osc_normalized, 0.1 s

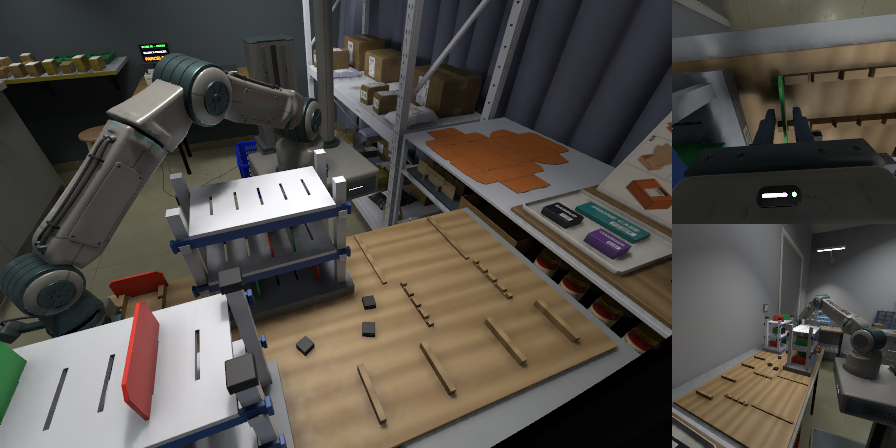R 468 -509 882, 0 0 -100, -99 11 0, 25. Base. Camera 881 -272 1420, -70 33 -63, 44 90 -1

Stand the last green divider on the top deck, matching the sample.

[-0.006, 0.001, -0.006, 0.000, 0.000, 0.000, 0.55, 0.000, 0.000, 0.000]
